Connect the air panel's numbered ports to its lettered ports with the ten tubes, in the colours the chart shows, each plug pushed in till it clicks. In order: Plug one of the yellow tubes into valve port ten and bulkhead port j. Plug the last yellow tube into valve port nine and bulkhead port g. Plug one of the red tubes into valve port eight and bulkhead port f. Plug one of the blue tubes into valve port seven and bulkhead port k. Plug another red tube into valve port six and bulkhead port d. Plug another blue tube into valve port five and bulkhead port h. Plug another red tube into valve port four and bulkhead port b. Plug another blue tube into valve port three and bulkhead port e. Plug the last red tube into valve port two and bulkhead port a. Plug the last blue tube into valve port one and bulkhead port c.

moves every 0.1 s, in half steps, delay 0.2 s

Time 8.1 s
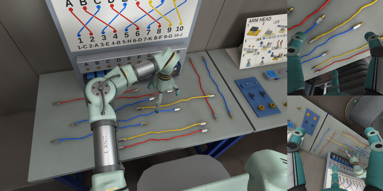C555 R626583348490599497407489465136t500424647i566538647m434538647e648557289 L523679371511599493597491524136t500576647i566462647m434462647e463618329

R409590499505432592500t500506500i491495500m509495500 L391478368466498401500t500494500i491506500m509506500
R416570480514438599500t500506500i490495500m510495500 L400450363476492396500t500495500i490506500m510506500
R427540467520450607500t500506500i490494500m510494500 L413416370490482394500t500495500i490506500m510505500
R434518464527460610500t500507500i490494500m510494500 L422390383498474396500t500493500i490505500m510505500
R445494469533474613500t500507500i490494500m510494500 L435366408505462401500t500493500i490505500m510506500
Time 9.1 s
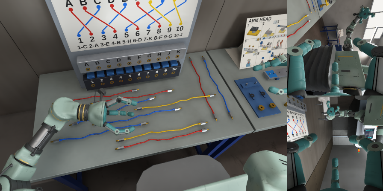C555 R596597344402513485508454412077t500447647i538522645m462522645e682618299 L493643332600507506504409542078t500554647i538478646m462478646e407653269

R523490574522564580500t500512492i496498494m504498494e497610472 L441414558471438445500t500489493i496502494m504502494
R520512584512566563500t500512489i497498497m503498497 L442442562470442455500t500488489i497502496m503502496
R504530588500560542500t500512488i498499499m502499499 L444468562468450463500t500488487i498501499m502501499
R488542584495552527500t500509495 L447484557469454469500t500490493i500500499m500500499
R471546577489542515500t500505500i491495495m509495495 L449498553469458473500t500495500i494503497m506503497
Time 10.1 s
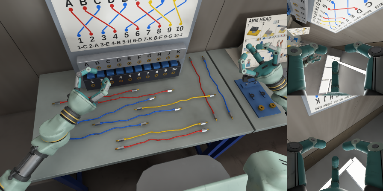C555 R591603378429447547467465412042t500469634i524514632m476514632e676663300 L468622357555475580422450538043t500532635i525486632m475486633e403653250

R402552544483512473500t500501499 L439568532455460492500t500498499i499500499m501500499
R395558540485510465500 L438580526451460495500t500501500i504497502m496497502
R387574539483510451500e464454584 L443600517444462501500
R381594536480508434500e458438590 L450618505434464506500
R388614527480506418500e458418590 L463626489427472513500
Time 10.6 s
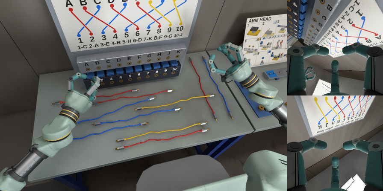C555 R570615389427467559452463420041t500471632i524514632m475514632e667665316 L454637366526502596409468526037t500528632i522487631m478487631e401645249

R403628515481500403500e458404586 L478626476425482517500
R434636502482494393500e459400576 L494620460422492522500
R463634489481488387500 L509614447418502526500
R500624476481480383500 L522596436414516530500
R529610467481474383500 L527576427415528534500
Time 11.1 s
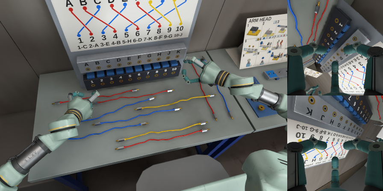C555 R547647393427533560436496424042t500471632i525514632m475514632e655645337 L447669360507560579409471529042t500529633i525485633m475485633e401640257

R563588462477468386500 L529544427417538538500
R588566457473464388500 L527514429420548542500
R616534457467462391500 L519470442424558543500
R636504455462462393500 L510430457430564545500
R640474456459464405500 L499398472442562540500
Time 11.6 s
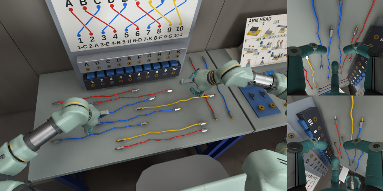C555 R562668385471589536468527409042t500471632i525514632m475514632e647625345 L452680344498596528432478570042t500529633i525485633m475485633e406630276

R635454461460468419500 L493380485453554535500
R598456473469478445500 L491402493470536523500
R553472485 L496442498
L500480498494504505500
hold
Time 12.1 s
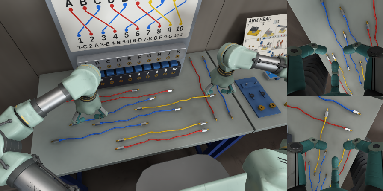C555 R588662377517598512501512401042t500471632i525514632m475514632e644608344 L451661340481598501465493593042t500529633i525485633m475485633e413612287

hold
L500498498500500500500
hold
R502496496
R501496494
hold
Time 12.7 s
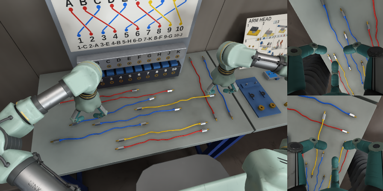C555 R589662377519598511501511401042t500471632i525514632m475514632e643607344 L450660340480598499466494594042t500529633i525485633m475485633e415609288

hold
hold
R493498489497490508500 L519510510
R482500478494480519500 L540524524500502498500
R468504461491462535500 L575544545498504498500
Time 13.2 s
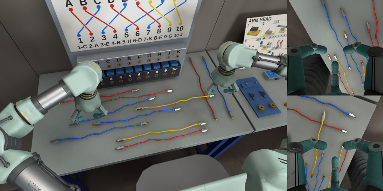C555 R589662377519598511501511401042t500471632i525514632m475514632e643607344 L450660340480598499466494594042t500529633i525485633m475485633e415609288

R457508448489450549500 L600560563498506496500
R450512438492438561500 L624574577498508496500
R448512435494436567500 L632582582498508496500
R452510440500442562500 L637584585497508494500e613576608
R459506450501452552500 L637584583499508494500e620586597
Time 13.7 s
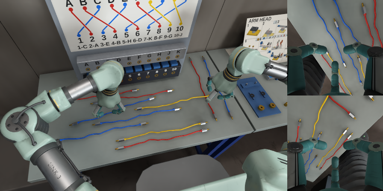C555 R579664367484599504532509406042t500471632i525514632m475514632e652617341 L469672352482598498469497595042t500529633i525485633m475485633e425615304

R471502467501468534500 L630582582499508494500e629584584
R482500482502484520500 L622576575500508496500
R491500491501494508500 L596562561500506496500
L570544541
L536522523
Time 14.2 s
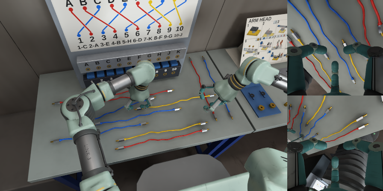C555 R572665359455589496552523418042t500471632i525514632m475514632e661629334 L499691371485599496475500597042t500529633i525485633m475485633e452631325

hold
L500498500
hold
hold
hold
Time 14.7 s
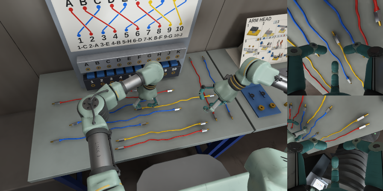C555 R571665359455589496552523418042t500471632i525514632m475514632e661630334 L505695375486599496476500597042t500529633i525485633m475485633e462636329

hold
L498496496
L498494496
hold
hold
hold
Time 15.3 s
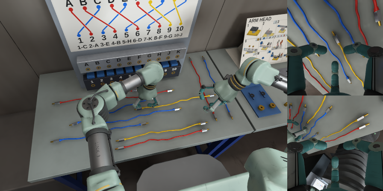C555 R571665359455589496552523418042t500471632i525514632m475514632e661630334 L505695375486599497476500597042t500529633i525485633m475485633e462636329

L494510497t500495500i496502500m504502500
L490526497t500494500i496503500m504503500
L484548498i496503500m504503500
L482560500t500500499i499501499m501501499
L482560500t500498499i496502498m504502498
L486552499t500502500i499500500m501500500
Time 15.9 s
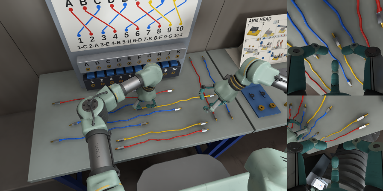C555 R571665359455589496552523418042t500471632i525514632m475514632e661630334 L504699375486599496476500597033t500524633i521488633m479488633e461639329

L492536497502502500500t500499500i497502499m503502499
L494522497t500499501i500500501m500500501
L496510496t500498499i498501499m502501499
Lt500499501i501500501m499500501
hold
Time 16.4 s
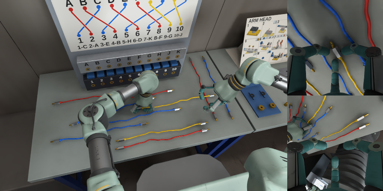C555 R571665359455589496552523418042t500471632i525514632m475514632e661630334 L502710376486599497477500597028t500524632i519489632m481489632e460647327

Lt500500501
hold
Lt500496500i496502500m504502500
Lt500495500
Lt500495500i496502500m504502500
Lt500496500i496502500m504502500
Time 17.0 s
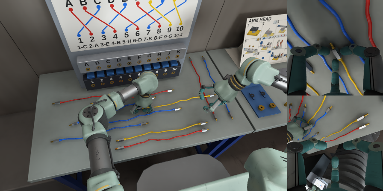C555 R571665359455589496552523418042t500471632i525514632m475514632e661630334 L501711376486599497477500597025t500521633i518490633m482490633e460648327

Lt500501500i499500500m504502500
Lt500500499i498501499m501501499
Lt500498498i496502497m503502498
Lt500496498i495503497m503502497
L500496498t500497498
L500488498i498502498
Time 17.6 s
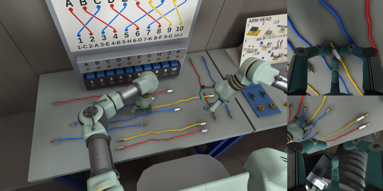C555 R571665359455589496552523418042t500471632i525514632m475514632e661630334 L501711376486599497477500597018t500518633i515491633m486492632e460648327

L502478498t500496499i498503499m502502499
L504454498502500500500m502503499
L504430498506500501500t500496498
L502390496514500503500t500496498i498504498m503503499
L501360494521498506500
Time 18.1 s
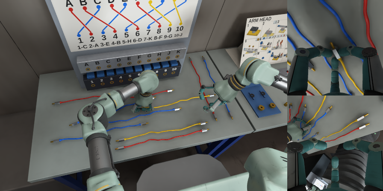C555 R571665359455589496552523418042t500471632i525514632m475514632e661630334 L502708376486599497477499597015t500517633i512492632m487492631e460646327

L499330494527498507500
L499314492531498509500m502504498
L499304492535500509500e490364481
L499302492535500509500e498368474
L501304494535500509500e507374469
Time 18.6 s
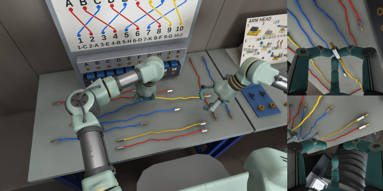C555 R571665359455589496552523418042t500471632i525514632m475514632e661630334 L502673376481597516476480595014t500517633i512492632m488492632e455616326

L506302495535500509500e517374464
L510304495537500509500e524380460
L510306495537500509500e530388457
L511310489537500509500e532400455
L512318481535500507500t500495497i499504498
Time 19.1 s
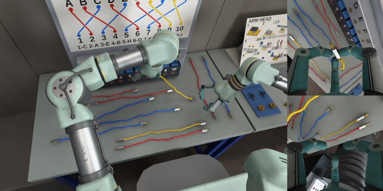C555 R571665359455589496552523418042t500471632i525514632m475514632e661630334 L503634376475588540479455587014t500517633i512492632m488492632e457593319

L518350452529500505500
L523384423520500504500
L529426387512500503500m502505497
L531456366t500494496i498505498m502506496
L526482373i497505498m503507496
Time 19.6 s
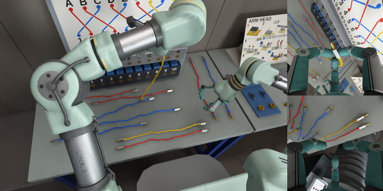C555 R571665359455589496552523418042t500471632i525514632m475514632e661630334 L507595368471574560482434573014t500517633i512492632m488492632e463567303

L516496398
L502518436
L489538465e482506500
L476564482t500495497i499504498m502505497e468526519
R496498498 L467580489i500503499m501504498
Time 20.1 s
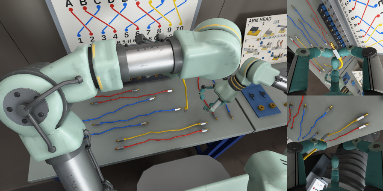C555 R572665358455589496552523418042t500471632i525514632m475514632e661630334 L512593346470573562482432572014t500517633i512493632m488493632e462558291

R491498495 L459588488
R481500492 L451586487498500498500
R463504488 L440572484494500499500
R444510483 L426556483490500497500
R426514479 L410536483485500495500
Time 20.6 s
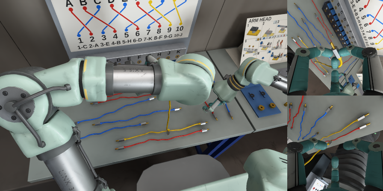C555 R570666358455589496552523418042t500471632i525514632m475514632e660630335 L505610344471574561482433572014t500517633i512493632m488493632e454564294

R414516478 L398524482482500496500e405560475
R405516475 L394516482482500496500
R405516475 L398514482482500496500
R411516476 L410510485484500496500
R419514478 L428508485486498497500
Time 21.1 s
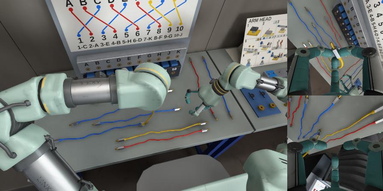C555 R554669355455589496552523418042t500471632i525514632m475514632e648632344 L486619340473581553480442579014t500517633i512493632m488493632e435576290

R436512482 L453504490
R454508486 L477500492
R477504492 L494498497498500500500
R491500495
hold
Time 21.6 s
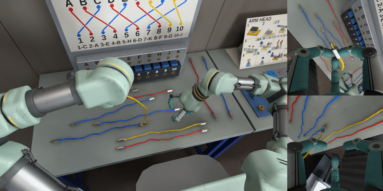C555 R538673350455589496552523418042t500471632i525514632m475514632e633633353 L471621337475586545479450584014t500517633i512493632m488493632e424583283

hold
hold
hold
hold
hold
hold
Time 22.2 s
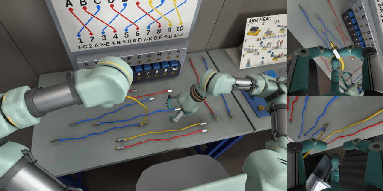C555 R536673350455589496552523418042t500471632i525514632m475514632e632634353 L471621337475586544479450584014t500517633i512493632m488493632e423583283

hold
R488498499 L493498495
R472498501 L483500492
R446498503 L465500489
R428498507 L452502486
R418498506 L444502483
R420498506 L444502483
R436498504 L454502486
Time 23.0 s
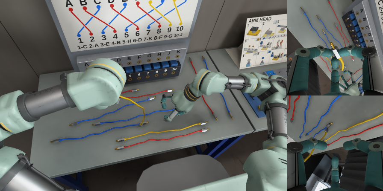C555 R529673351455589496552523418042t500471632i525514632m475514632e624634356 L466622336474586544479450584014t500517633i512493632m488493632e420586279

R458498502 L469500489
R480498500 L485498493
hold
hold
hold
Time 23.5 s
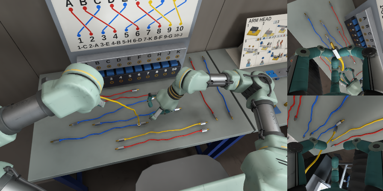C555 R515673352455589496552522418042t500471632i525514632m475514632e611633359 L456623334475586545479450584014t500517633i512493632m488493632e414591273

hold
hold
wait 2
R504496500
hold
hold
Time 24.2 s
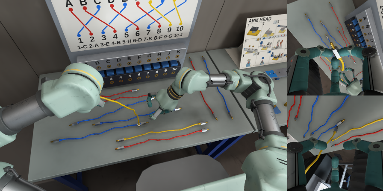C555 R515673352455589496552523418042t500471632i525514632m475514632e611633359 L456623334475586544479450584014t500517633i512493632m488493632e414591273

hold
R498514498502498502500
R492534499506494501500
R484566498510488503500 L504498498
R476588498515484505500
R472608499517482506500
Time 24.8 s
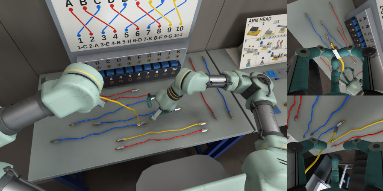C555 R515676352454589496553524419042t500471632i525514632m475514632e611635359 L456623334475586544479450584014t500517633i512493632m488493632e414591273

R468612497517480506500
R463600495516482504500
R459580494513486505500
R455552490510492503500
R457528488
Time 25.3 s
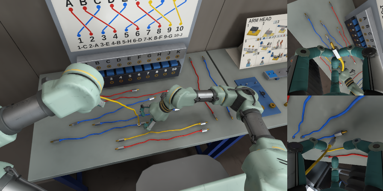C555 R508698352452588500563534430042t500471632i525514632m475514632e606655357 L457623334475586544479450584014t500517633i512493632m488493632e414591273

R463510489
R473502491
hold
R496498496
hold
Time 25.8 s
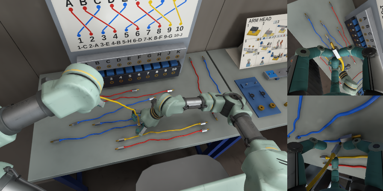C555 R498706350451587502565538434042t500471632i525514632m475514632e597661355 L456623334475586544479450584014t500517633i512493632m488493632e414591273

hold
hold
Rt500505500i497498500m503498500
Rt500512500i490494500m510494500
Ri490494500m510494500
Rt500510500i490494500m510494500
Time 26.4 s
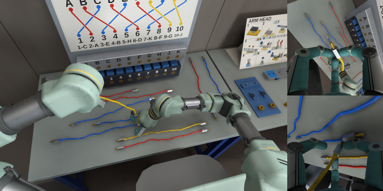C555 R498706350451587502565538434039t500474632i524514632m476514632e597661355 L457623334475586544479450584014t500517633i512493632m488493632e414591273

Rt500508501i491495500m509495500
Rt500507501i495497500m505498500
Rt500497500i498499499m501500499
Rt500501495i492495492m508495493
Rt500506492i485492487m514491488
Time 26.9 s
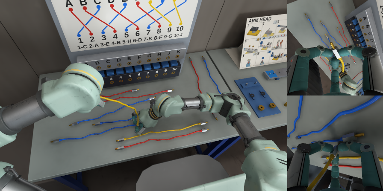C555 R498706350451587502565538434015t500486634i514508635m487508634e597661355 L457623334475586544479450584014t500517633i512493632m488493632e414591273

R504488498t500510491i484491486m516490486
R504478500t500511492i486493489m515490487
R510460499500500498500t500511493i487494491m515489487
R518446502499500494500 L504498498
R537432505499502486500 L510514499498500500500
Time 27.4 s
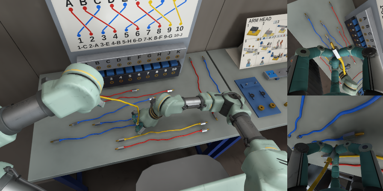C555 R498703350451587502565538434010t500485630i510504630m489507631e597659356 L457623334475586544479450584014t500517633i512493632m488493632e414591273

R555424507498502478500m515488486 L516538502494500499500
R573420509497504470500 L527574505486500497500
R581420510497506464500 L535602511480500496500e506548562
R588418512496506462500 L543626512475500494500
R590418512496506462500 L547638512475500492500
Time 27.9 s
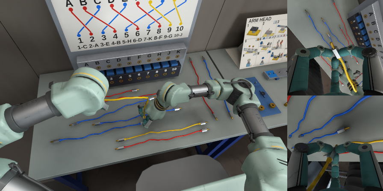C555 R511687352466594502568526432010t500485631i509504630m488507631e600638360 L460634335476589538478457587014t500517633i512493632m488493632e415595278

R588418512496504462500 L549642511473500493500
R585422510496504462500t500511492i488495491m515487485 L549642511473502493500
R571434507497504468500 L549642511473502493500t500494496i499504498m502505498
R557448505498504474500 L547644512473500493500t500493495m503505497
R534468503 L547644512473500493500i498505498
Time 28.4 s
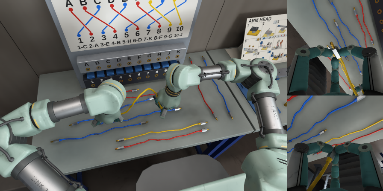C555 R528672355490600501570507429010t500485631i509504630m488507631e604617359 L469663337480596521477475594014t500517633i512493632m488493632e418607292

R518482502499502490500 L545642512475500494500e538616559
L541632510477502494500
Ri489495492m515486485 L535618509482500496500m503506497
L525594506488500497500
L514570501
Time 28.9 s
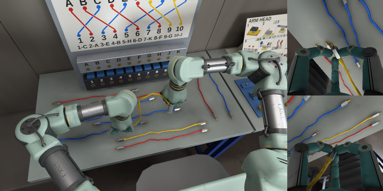C555 R534667356500600500569500428010t500485631i509504630m488507631e605608357 L479695340485599501476495597014t500517632i512492632m488493632e425630306

L506546499
Ri490495493m516486484 L504528498500500498500t500495497i500504499m501503499
L502514498
R502498498
hold
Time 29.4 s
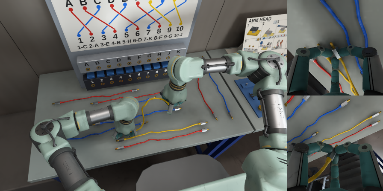C555 R534667356500600500569500428010t500485631i508505630m488506632e605607357 L482708340487599496476500597014t500517632i512493632m488493632e429642308

Ri491495494
hold
Lt500496498i500503499m501503499
Lt500499499i500501499m500501499
Rt500512491i492495495m516485483 L500496498t500501500i501500500m499500500
L498496498t500502500i502499500m498499500
L496496498t500503500i503498500m497498500
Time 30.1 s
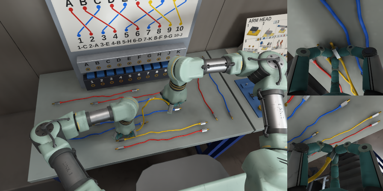C555 R534667356500600500569500428010t500485631i509504630m488506632e605608357 L482709340487599497476500597015t500518632i512492632m488493632e428643308

L496498496t500504500i504498500m496497500
L496496496t500512501i511494500m489494500
R502494498i493496496m516485482 L489488495m490494501
R502492498 L483474494502502500500t500506500
R504482500 L473450489503506492500i504498500
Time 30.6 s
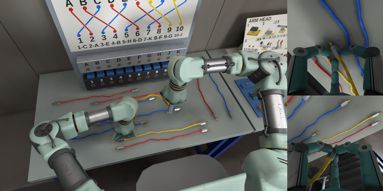C555 R534667356500600500569500428010t500485631i508504630m487506632e605608357 L481709340487599497476500597026t500523633i517490633m483490632e428643307

R508472499 L466426483508512481500t500499499
R510460499 L462402478514524462500
R512454499i494496497 L461386476521534450500
R510458499 L463382473527540441500
R508468499 L467388475530540441500
